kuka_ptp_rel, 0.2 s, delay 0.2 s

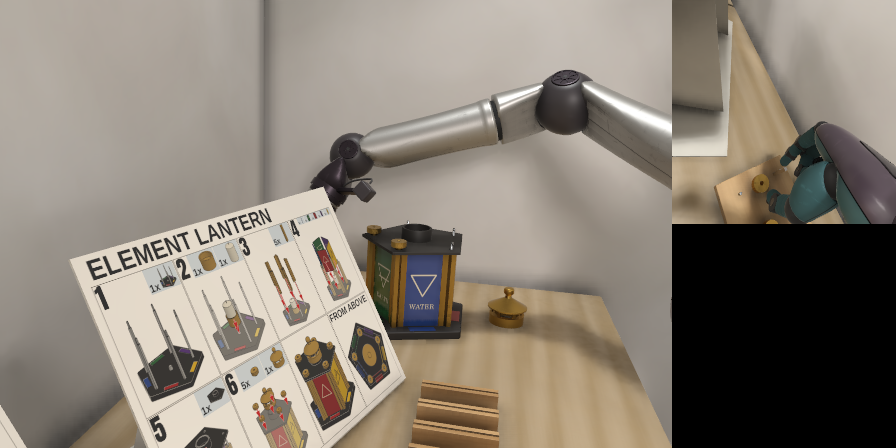R joints 47 75 61 61 -35 44 -46, 705 -135 881, -1 0 -100, 79 61 -1, 19, tips 15 24 124, 14 72 126, 7 43 74, -10 40 66, -21 39 60. Torso joints 684. Base. Camera 432 821 1255, 20 -94 -26, -98 -21 3

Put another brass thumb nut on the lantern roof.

PTP_REL {A1 -0.03, A2 0.16, A3 0.16, A4 -0.10, A5 -0.03, A6 0.04, A7 -0.61}
GRIP(18.6)
